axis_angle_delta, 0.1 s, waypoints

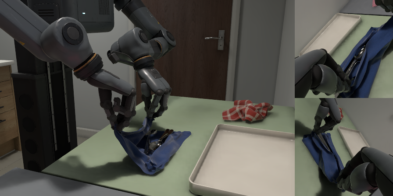R 351 -292 109, 0 0 -100, 77 63 0, 0, tips 16 41 124, 24 48 123, 6 51 126, -14 43 56. L 363 -101 73, -12 2 -99, -95 30 12, 0, tips 14 -40 125, 23 -47 124, 6 -51 125, -14 -43 56. Base. Camera 641 -837 333, -36 90 -26, 93 37 0

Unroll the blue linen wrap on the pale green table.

right position: -1.0 0.2 -0.5; rotation: 0.06 -0.11 0.99 1.4; thumb: 0.7 4.1 -2.3; index: -0.1 -1.6 -0.8; middle: 0.0 -2.2 -1.4; ring: 0.0 -0.1 0.1
left position: -1.2 0.6 0.6; rotation: -0.28 -0.35 -0.90 2.4; thumb: 0.4 -2.0 -0.7; index: -0.1 0.7 -0.3; middle: 0.0 0.7 -0.4; ring: 0.0 0.0 0.0
base: 0.0 0.0 0.0
